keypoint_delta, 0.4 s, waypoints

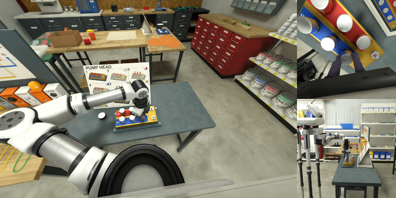R -38 522 308, 1 100 -1, 42 0 91, 32. Base. Head -7 50. Camera 606, 0 76 65, 100 0 0

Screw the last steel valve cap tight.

R499499498479501545519500462 B500499500
